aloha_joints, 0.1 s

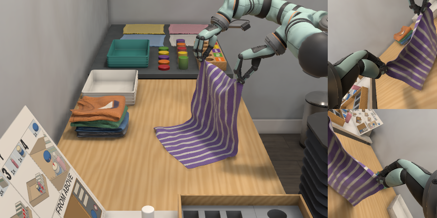R joints 91 73 -60 115 92 -66 57, 547 -128 249, 17 11 -98, 82 54 20, 0, tips 16 39 103, 18 48 106, 4 43 104. L joints 109 57 -69 135 105 -123 145, 448 80 249, 20 1 -98, -98 -6 -20, 0, tips 14 -42 101, 18 -45 105, 5 -42 103. Torso joints 190. Base. Camera 665 1244 662, 0 -92 -40, -100 -1 0
[1.897, 1.000, -1.211, 2.351, 1.827, -2.139, 2.523, 0.00, 0.014, -0.042, 0.101, 0.018, -0.045, 0.105, 0.005, -0.042, 0.103, 1.587, 1.268, -1.042, 2.015, 1.610, -1.159, 0.987, 0.00, 0.016, 0.039, 0.103, 0.018, 0.048, 0.106, 0.004, 0.043, 0.104, 0.190, 0.000, 0.000, 0.000]

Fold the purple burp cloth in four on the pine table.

[1.909, 0.971, -1.246, 2.372, 1.851, -2.140, 2.581, 0.00, 0.018, -0.065, 0.087, 0.016, -0.023, 0.093, 0.004, -0.035, 0.099, 1.565, 1.296, -1.052, 2.063, 1.615, -1.164, 1.004, 0.00, 0.017, 0.067, 0.085, 0.016, 0.025, 0.093, 0.004, 0.036, 0.099, 0.190, 0.000, 0.000, 0.000]
